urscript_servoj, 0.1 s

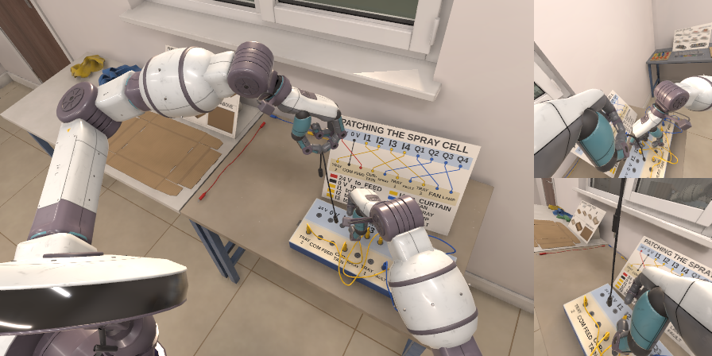R joints 67 43 -36 118 61 -77 26, 665 -108 185, -13 21 -97, 87 50 -1, 20, tips 24 30 133, 25 86 135, 9 55 93. L joints 127 41 -78 110 94 -66 35, 661 -25 450, -16 -18 -97, -74 67 0, 0, tips 24 -49 134, 28 -65 136, 9 -55 85. Torso joints 422. Base. Camera 165 -299 1084, 46 43 -78, 54 -83 -14
servoj([1.1706, 0.7562, -0.6244, 2.0601, 1.0676, -1.3436, 0.4511]) # right
rq_move(213) # right
set_thumb([0.024, 0.030, 0.133]) # right
set_index([0.025, 0.086, 0.135]) # right
set_middle([0.009, 0.055, 0.093]) # right
servoj([2.2108, 0.7156, -1.3572, 1.9207, 1.6446, -1.1496, 0.6026]) # left
rq_move(255) # left
set_thumb([0.024, -0.049, 0.134]) # left
set_index([0.028, -0.065, 0.136]) # left
set_middle([0.009, -0.055, 0.085]) # left
set_torso([0.422])
set_base([0.000, 0.000, 0.0000])

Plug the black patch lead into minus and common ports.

set_thumb([0.024, 0.031, 0.133]) # right
set_middle([0.009, 0.055, 0.092]) # right
set_thumb([0.024, -0.053, 0.132]) # left
set_index([0.028, -0.062, 0.134]) # left
set_base([0.000, 0.000, -0.0002])
